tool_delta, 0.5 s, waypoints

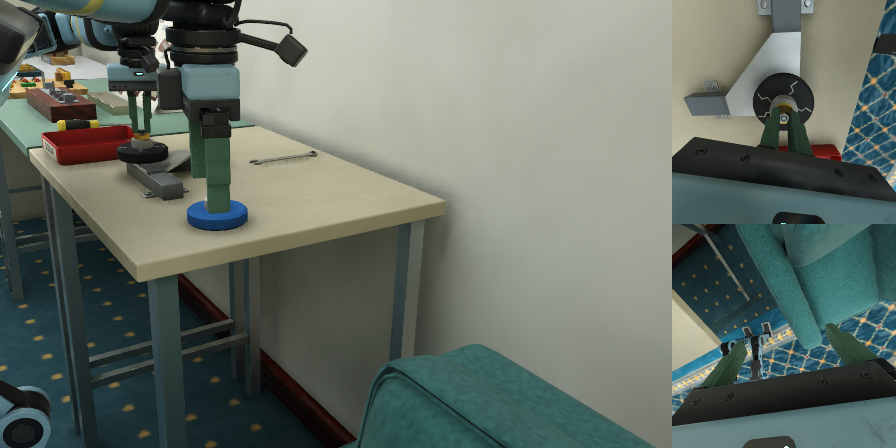R -124 194 635, 0 100 0, 32 0 -95, 110. L -380 279 1279, -1 100 0, -94 -1 -33, 12. Base. Camera 380, 1 35 94, 100 -3 0

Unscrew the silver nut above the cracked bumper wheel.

R500500500 L500499500501500514515 B500500500
